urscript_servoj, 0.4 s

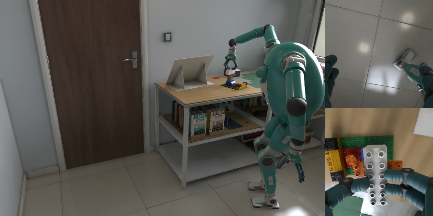R joints 74 120 -76 115 107 -68 49, 322 -504 932, -1 1 -100, 79 -61 -1, 19, tips 0 -21 128, 12 15 128, -12 15 128. L joints 25 70 -111 106 -21 -38 -107, -9 396 520, 0 -1 -100, 67 -75 1, 126, tips 0 75 145, 12 -74 147, -12 -74 147. Torso joints 448. Base. Camera 538 1809 1480, 16 -91 -38, -99 -17 0
servoj([1.2932, 2.1017, -1.3232, 2.0138, 1.8687, -1.1834, 0.8631]) # right
rq_move(216) # right
set_thumb([0.000, -0.021, 0.128]) # right
set_index([0.012, 0.015, 0.128]) # right
set_middle([-0.012, 0.015, 0.128]) # right
servoj([0.4365, 1.2293, -1.9450, 1.8541, -0.3690, -0.6660, -1.8642]) # left
rq_move(0) # left
set_thumb([0.000, 0.075, 0.145]) # left
set_index([0.012, -0.074, 0.147]) # left
set_middle([-0.012, -0.074, 0.147]) # left
set_torso([0.448])
set_base([0.000, 0.000, 0.0000])

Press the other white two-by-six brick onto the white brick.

servoj([1.2964, 2.1130, -1.3124, 2.0208, 1.8802, -1.1997, 0.8603]) # right
rq_move(248) # right
set_thumb([0.000, -0.016, 0.128]) # right
set_index([0.012, 0.012, 0.129]) # right
set_middle([-0.012, 0.012, 0.129]) # right
servoj([0.4372, 1.2327, -1.9434, 1.8579, -0.3719, -0.6677, -1.8635]) # left
